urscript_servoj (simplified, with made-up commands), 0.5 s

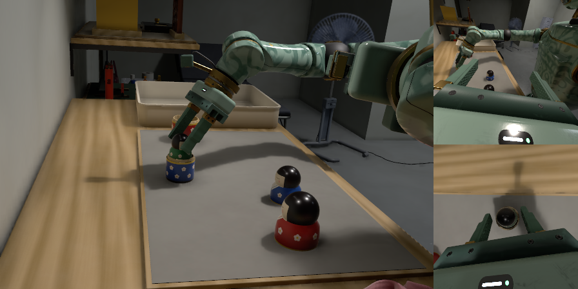R joints 94 19 -78 77 -135 73 1, 692 -23 92, 46 35 -82, 61 -79 1, 61. L joints 18 57 29 122 -66 96 -79, 378 268 300, 6 -99 -13, -99 -5 -9, 110. Torso joints 199. Camera 464 762 367, 19 -93 -32, -97 -22 7
right: servoj([1.6388, 0.3372, -1.3690, 1.3447, -2.3518, 1.2730, 0.0102])
right: rq_move(113)
left: servoj([0.3226, 0.9874, 0.5084, 2.1239, -1.1606, 1.6806, -1.3763])
left: rq_move(0)
set_torso([0.199])

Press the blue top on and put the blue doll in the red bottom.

right: servoj([1.6791, 0.4090, -1.3580, 1.4997, -2.2944, 1.3281, -0.0426])
right: rq_move(104)
left: servoj([0.3232, 0.9873, 0.5075, 2.1246, -1.1606, 1.6795, -1.3754])
